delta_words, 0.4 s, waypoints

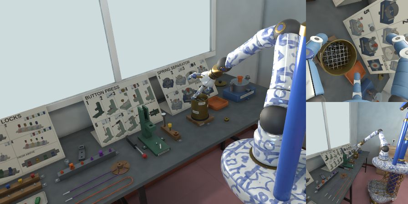R 186 620 1274, -48 71 52, 41 -34 84, 130, tips 0 -73 146, 63 36 146, -63 37 146. Base. Camera 828, -5 47 88, 99 11 0

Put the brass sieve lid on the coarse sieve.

R right 1 up 2 tipaway 0 close 1t500500500i500500501m500500500 B500500500
